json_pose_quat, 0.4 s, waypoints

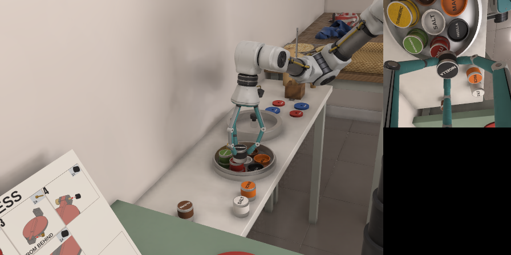R 465 29 96, 8 22 -97, -64 76 12, 39, tips 0 -25 199, 23 13 199, -23 13 199. Camera 190 1090 724, 34 -83 -44, -94 -34 -8
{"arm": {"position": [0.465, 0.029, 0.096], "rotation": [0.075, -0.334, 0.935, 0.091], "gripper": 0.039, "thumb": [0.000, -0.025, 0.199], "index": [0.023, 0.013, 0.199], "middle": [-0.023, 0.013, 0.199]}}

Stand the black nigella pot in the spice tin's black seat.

{"arm": {"position": [0.422, -0.008, 0.092], "rotation": [0.064, -0.349, 0.930, 0.094], "gripper": 0.024, "thumb": [0.000, -0.013, 0.196], "index": [0.007, 0.004, 0.194], "middle": [-0.007, 0.004, 0.194]}}
